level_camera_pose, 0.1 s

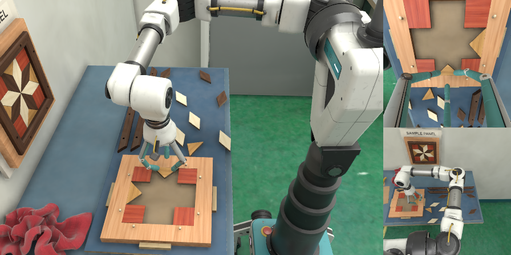R -89 739 615, 1 99 16, -83 -8 56, 39, tips 0 -26 200, 23 13 200, -22 13 200. Base. Camera 799, -1 70 72, 100 2 0
R478685404501599516417492556039t500500500i500500500m500500500 B500500500

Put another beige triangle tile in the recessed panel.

R485684414501599510418495557039
